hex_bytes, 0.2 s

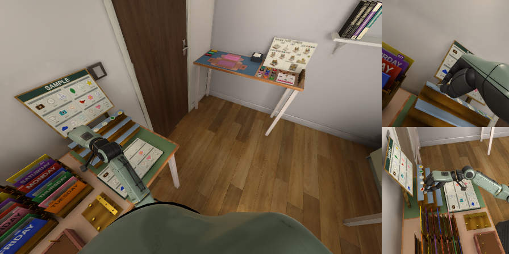R -561 547 394, -65 69 33, -57 -72 38, 0, tips 20 48 148, 22 65 150, 8 53 87, -13 48 78. Base. Camera 722, 0 75 67, 100 0 0

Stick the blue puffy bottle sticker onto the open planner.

6876DB7048907EC812FFF8008107F98067E87FD8008017E28008017EF800800800
